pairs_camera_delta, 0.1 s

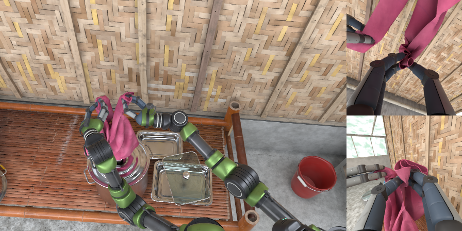R -198 -63 1265, -79 -59 17, 58 -62 52, 0, tips 0 -2 145, 12 4 147, -12 6 148. L -298 -49 1243, 13 -81 57, -95 5 30, 0, tips 0 6 146, 12 -7 148, -12 -6 147. Camera 1783, 7 -59 -80

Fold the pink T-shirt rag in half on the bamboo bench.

R: position x=+0 y=+0 z=+0 rotation rx=+0.0 ry=+0.1 rz=-0.1 thumb thumb_x=+0 thumb_y=+29 thumb_z=-20 index index_x=+0 index_y=-24 index_z=-14 middle middle_x=+0 middle_y=-26 middle_z=-15 | L: position x=+0 y=+0 z=+0 rotation rx=+0.0 ry=+0.0 rz=-0.1 thumb thumb_x=+0 thumb_y=-31 thumb_z=-20 index index_x=+0 index_y=+26 index_z=-14 middle middle_x=+0 middle_y=+24 middle_z=-14
